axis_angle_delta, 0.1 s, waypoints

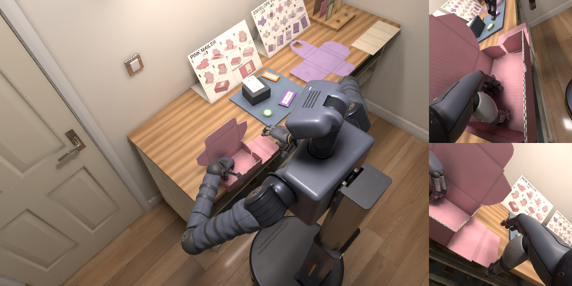R 365 -171 900, 35 0 -94, 94 0 35, 96, tips 15 -12 123, 21 104 125, 4 106 125, -13 107 121, -27 103 103. L 421 68 837, 1 0 -100, -45 89 0, 44, tips 15 -18 124, 21 -77 125, 4 -77 125, -13 -77 121, -27 -79 109. Base. Camera -182 535 2184, 48 -33 -82, -68 -73 -11

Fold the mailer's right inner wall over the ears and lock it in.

right position: 0.1 0.1 0.0; rotation: 0.04 0.66 0.75 0.5; thumb: 0.0 0.0 0.0; index: 0.0 0.1 0.0; middle: 0.0 0.0 0.0; ring: 0.0 0.0 0.0; little: 0.0 0.2 -0.1
left position: -0.2 0.5 -1.2; rotation: 0.53 0.75 -0.39 0.8; gripper: 4.9; thumb: 0.0 0.2 0.0; index: 0.0 -0.1 0.0; middle: 0.1 0.0 0.0; little: 0.0 0.0 0.0
base: -0.1 0.0 0.0
